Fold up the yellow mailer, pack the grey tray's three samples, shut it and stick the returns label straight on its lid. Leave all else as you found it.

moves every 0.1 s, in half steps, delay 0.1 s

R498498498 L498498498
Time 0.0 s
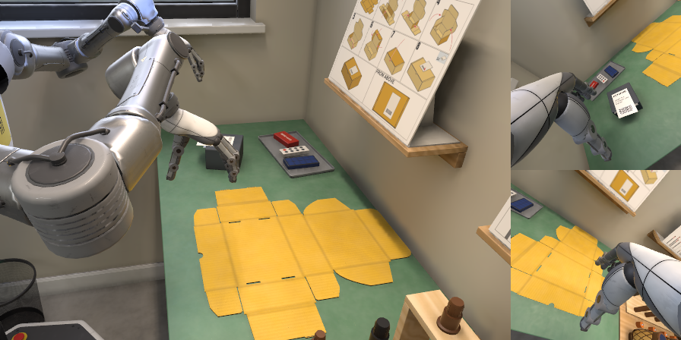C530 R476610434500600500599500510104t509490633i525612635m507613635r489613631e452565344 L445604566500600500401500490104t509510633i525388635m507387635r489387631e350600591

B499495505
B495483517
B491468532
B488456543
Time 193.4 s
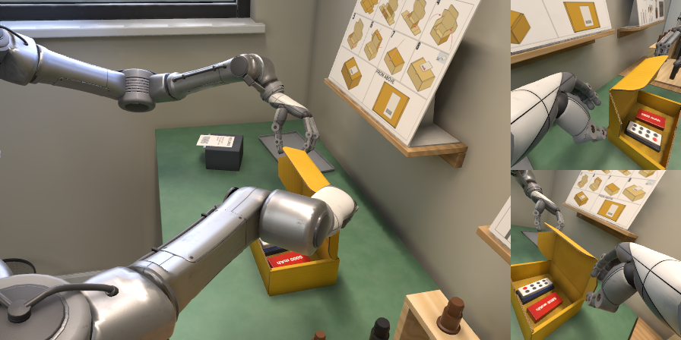C530 R535620404504590544567465565024t516535631i524572633m506578634r489581632e453575303 L528622487498587452405513528044t514479634i525419636m507419635r489419631e420603531

R548502514498494524500t496479505 L515506494
R550512531496494524500 L517506497
R552518537496494522500 L517506497
R556520540498496522500 L515504496
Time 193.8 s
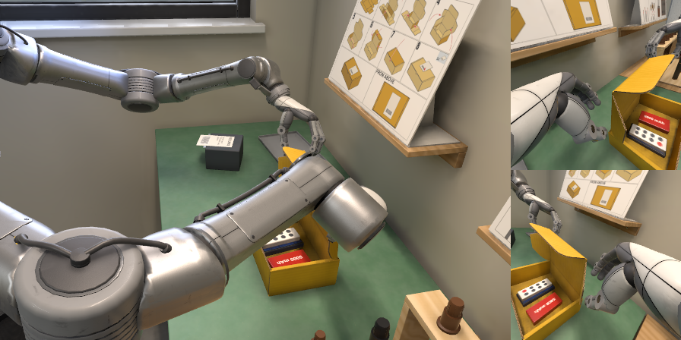C530 R546621407486589543569478569043t514522634i525580635m506580635r489581632e462572315 L532624485498587452405513528044t514479634i525419636m507419635r489419631e423602528

R550520539499496520500 L513504494
R528514525498498512500
R507504509
hold
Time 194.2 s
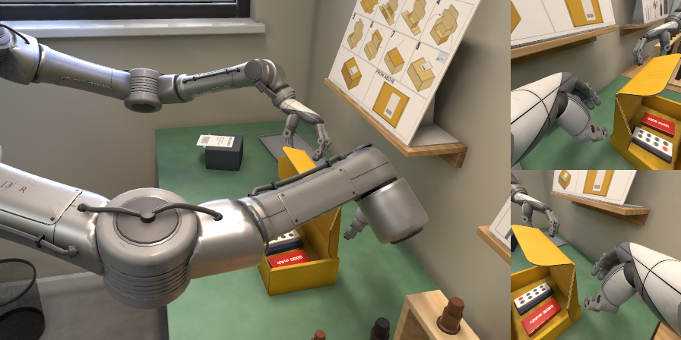C530 R554625414474587542569486571044t514520634i525580635m506581635r489581632e471576337 L535625485498587451405513528044t514479634i525419636m507419635r489419631e425600525

hold
L498498500
R498500502
R497498504
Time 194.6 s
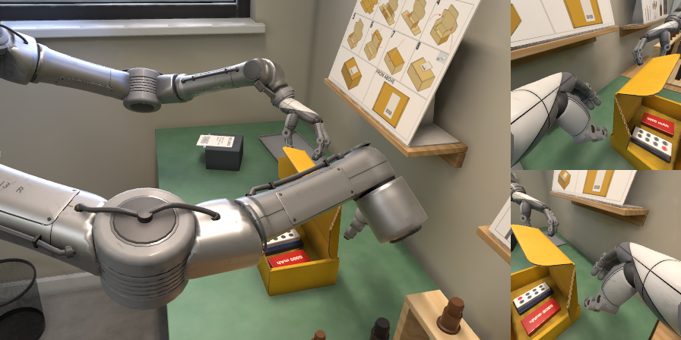C530 R554625413475587542569486571044t514520634i525580635m506581635r489581632e471575337 L534625484498588452405513528044t514479634i525419636m507419635r489419631e425600525

R495496503
hold
hold
hold
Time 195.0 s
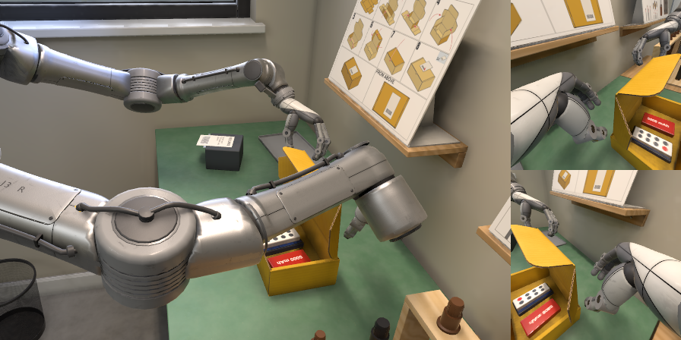C530 R554625414475587542569486571044t514520634i525580635m506581635r489581632e471575337 L535625485498588452405513528044t514479634i525419636m507419635r489419631e425600525

hold
R483498507501500494500 L490498486501500494500
R467498515502500488500 L480498472502500488500
R460498520504500487500 L475498465504500487500
R460498520504500489500e491502472 L478500464504500489500
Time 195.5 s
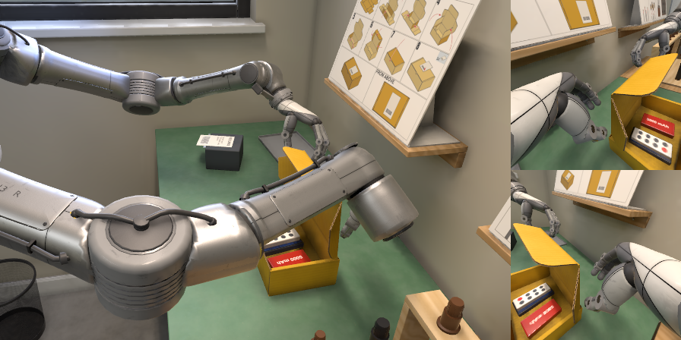C530 R551625415478588542569483571044t514520634i525580635m506581635r489581632e469576333 L533625482502588452406517528044t514479634i525419636m507419635r489419631e423603526

R464502522504500490500 L482502464502500490500
R467502525503500492500 L486504465501500492500
R470506523504500490500 L485508469502500490500
R471508517504500489500 L484510473502500488500
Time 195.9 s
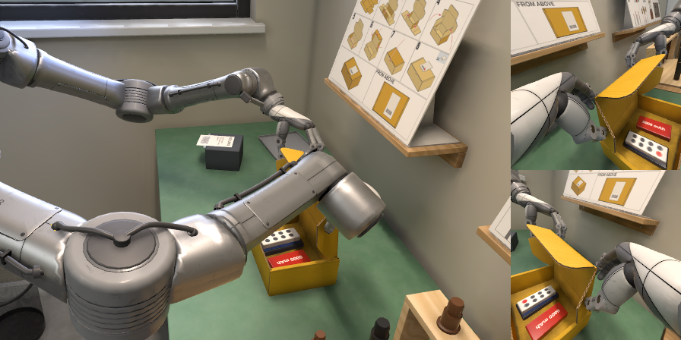C530 R545626420485588544567476570045t513520634i525580635m506581635r489581632e467576326 L530626475508589455407523528044t514479634i525419636m507419635r489419631e419609526

R474510510505500485500 L481512479503500484500
R474512508505500483500t500502499 L481512481503500482500
R475516504505500481500 L480516486505500481500
R476520500505500481500 L479518490505500481500
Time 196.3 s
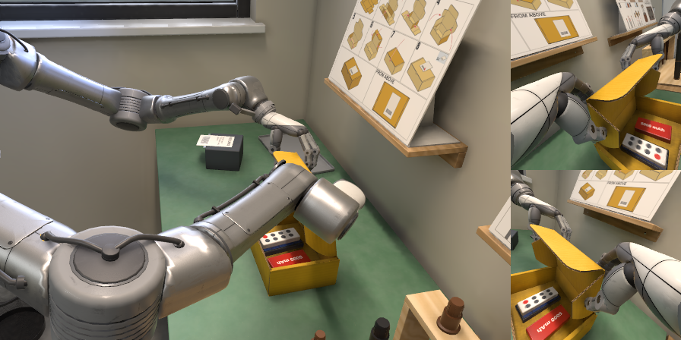C530 R540628422494588546564468570045t513520634i525580635m506581635r489581632e464577321 L527628470518588457410532529044t514480634i525419636m507419635r489419631e415616525

R478520496505500481500t500501500 L479522494505500481500
R478522496508500479500 L477524494504502478500
R476524498508500479500 L479526494504502478500
R476528498507500481500 L479528494505500481500
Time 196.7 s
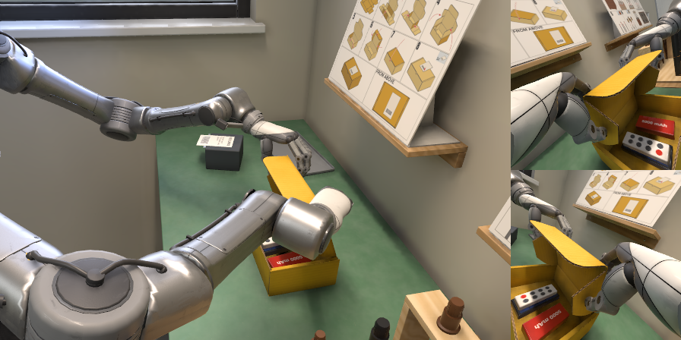C530 R537632422507587550558456568044t514520634i525581635m506581635r489581632e461581316 L524632469531586460416544531045t514480634i525418636m507419635r489419631e407624525

R478530496505500483500t500501501 L480532497505500483500i500502499
R480532497505500483500 L480534497505500485500
R483534495505502485500 L482536499505500485500i500503499
R485536495504502487500 L484534499502500486500t500499499
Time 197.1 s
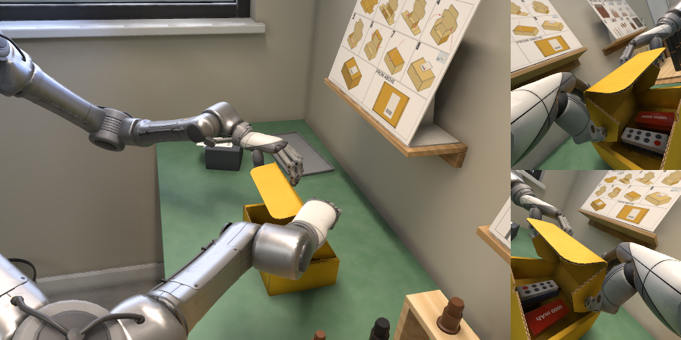C530 R533637421518583553552446567045t514520634i525581635m506581635r489581632e454595313 L520637468542583463422554532045t514480634i525418635m507419635r489419631e399631523

R490524496504500490500t500502500 L490524500501500492500
hold
Lt500498500i500501500r500501500
L498502500500500500500t500492499i499504500m500502499r500504500
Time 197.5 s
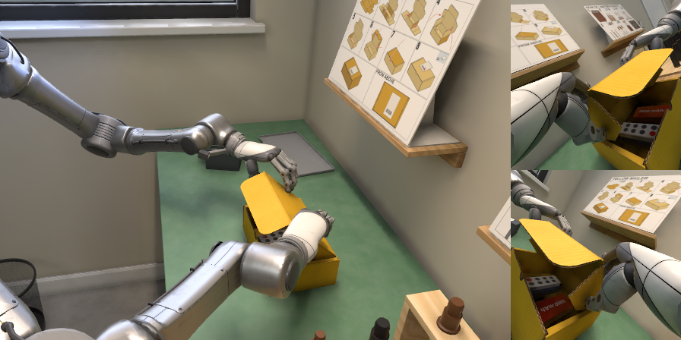C530 R531642420524580555548441565044t514521635i525582635m506581635r489581632e449603312 L519642468547581464426558533045t514480633i525419635m507419635r489419631e395634522

R496494499t500500499i501500500m500502500r500501500 L500504502t501486498i499507499m499504499r500505500
R484466485498504500500t499496499i501504500m500505500r500505500 L510512504t501484497i499509499m499505499
R470436473496506499500t499491499i501508500m500508500r500508500 L519520507t500490499
R459432477490514500500t498489499i500509500m500509500r500509500e463530478 L519522505t498498500i500506499m500502500r500503500
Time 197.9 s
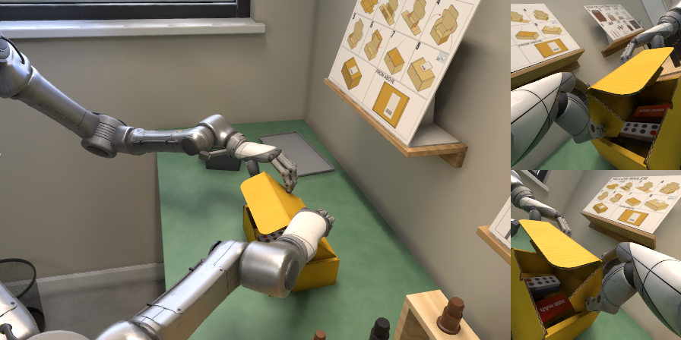C530 R530640419524581554549442565047t513519634i525583635m506583635r489583632e448604311 L520643468547580464426559533034t515471632i524420635m506423634r489423631e396634522

R457442491483524503500t499493500i499506500 L517524507t498503501i500504500m500500501
R458452499481530503500 L511526506t497505501i500502500
R459454505479532503500 L506524503t497504501i500501501m500499501
R461462524479530503500t500501500 L500516500t498503500m500499500
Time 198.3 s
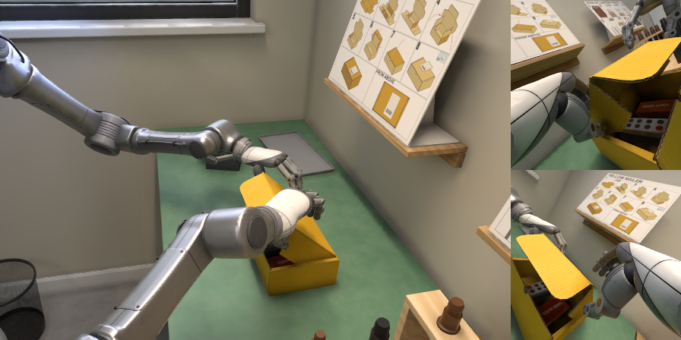C530 R522627415530586542559449563066t512510634i525591635m506591635r489592632e441612309 L523647470548580464426559533034t515472633i525421635m506424635r489426631e398633522

R465470549482528501500 Lt498504501i500502500
R470484578484526501500 Lt498505501i500502500m500499500
R473492601484524501500 Lt498505501
R473496613483522503500 Lt498506501
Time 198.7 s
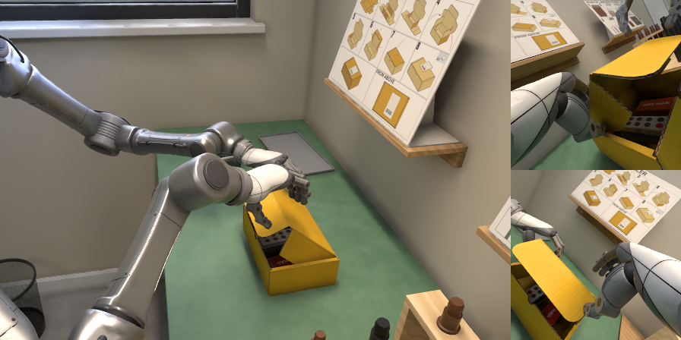C530 R515622423535591524572458555065t512510634i525591635m506592635r489592632e445619323 L523647470548580464426559533034t515471633i525419636m506423635r489426631e398633521

R473498609486520502500 Lt498506501
R482498570490512500500 Lt498506501
Lt498506501
hold
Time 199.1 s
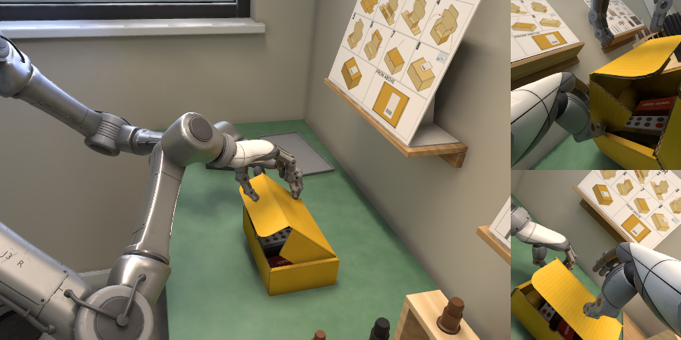C530 R511621443536593510580464548065t512510634i525591635m506592635r489592632e452622348 L523647470548580464426559533034t515471633i525418636m506422635r489426631e398633521

hold
hold
hold
hold
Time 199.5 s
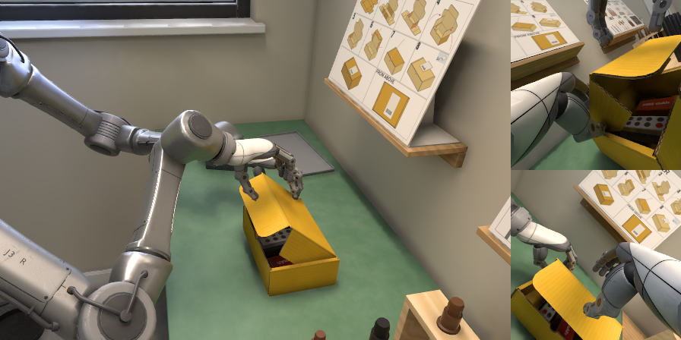C530 R511621443536593510580464548065t512510634i525591635m506592635r489592632e452621348 L523647470548580464426559533034t515471633i525418636m506422635r489426631e398633521

R500500498
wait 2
Li500502500
hold
R500512500
R502534500500502500500e491510494
R506550501
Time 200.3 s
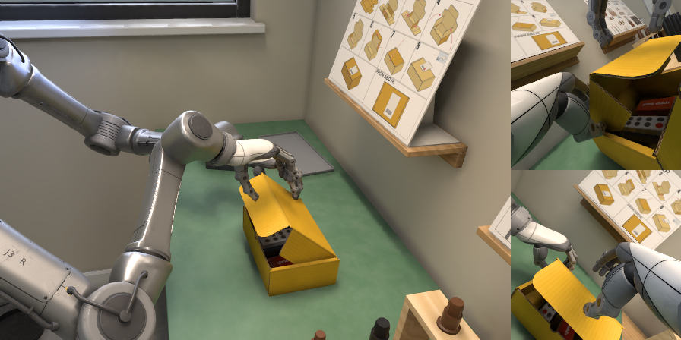C530 R511622443536593510580464548065t512510634i525591635m506592635r489592632e452622348 L523647470548580464426559533035t515471633i525418636m506422635r489426631e398633521

R514554500
R524550504499500504500
R531542507499500508500
R535534508497500516500
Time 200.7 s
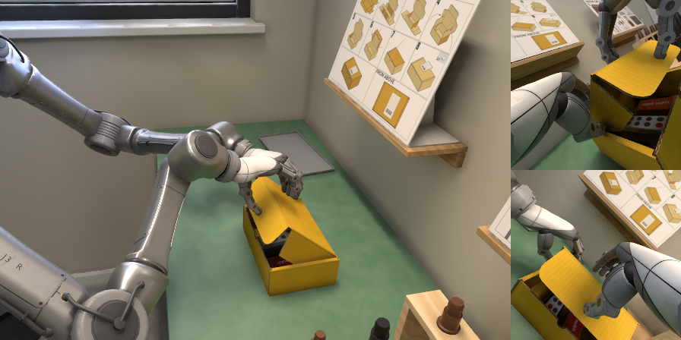C530 R514633443535593509581465548065t512511634i525591635m506592635r489592632e449625348 L523648470548580464426559533034t515471633i525418636m506422635r489426631e398633521

R535528508493500527500t500500501
R527520507494500525500
R513508504498500514500
Rt501507500
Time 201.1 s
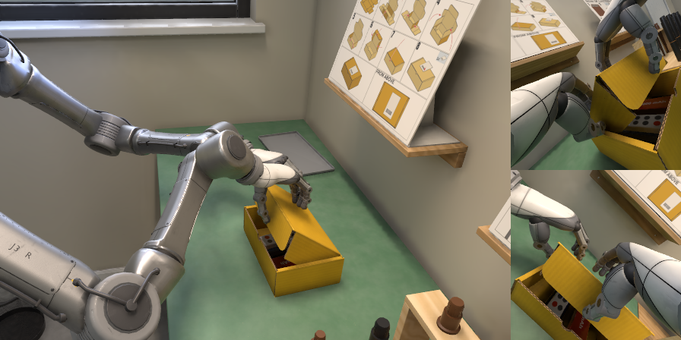C530 R520639445520598505585480549071t511504634i525591635m506592635r489592632e453620353 L523648470548580464426559533033t515470633i525419636m506422635r489426631e398633521

Rt502510500
Rt502511500
R500508498500496498500t502511501
R501522496500490500500t502512501
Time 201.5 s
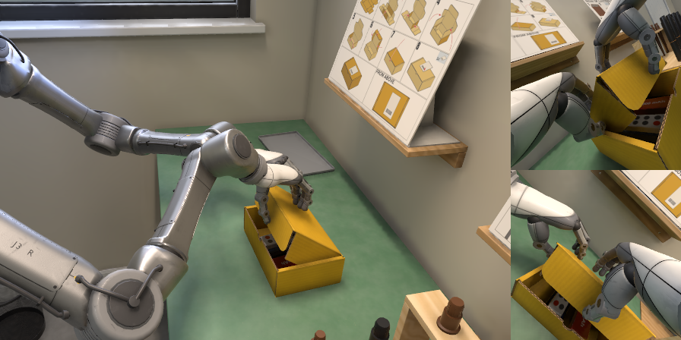C530 R520639445518598505585482549071t511505634i525591635m506592635r489592632e454620353 L523648470548580464426559533033t515470633i525419636m506422635r489426631e398633521

R497532495500490498500t502512500
R489534494504494489500t502512500
R481534493t501510500i500494500m500497500r500498500
R477532492500498500500t500506500r500495500e484516485 Lt498511502i500499500m500497500r500492500
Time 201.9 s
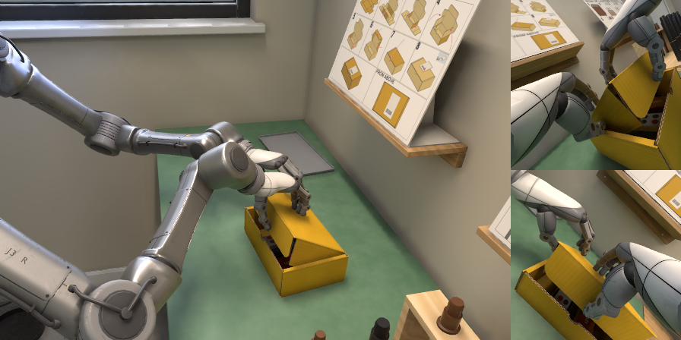C530 R519644444522597507582477553068t512509634i524594635m506594635r489592632e451622350 L523648470548580464426559533032t515469633i525420636m506422635r489426631e398633521

R477526492496500513500t499504500e499498494 Lt498514502
R483516495496500513500t500504500m501495500e506492499 Lt497516502
Rt500504500e504496501 Lt497517502
Rt500505500 Lt497519502
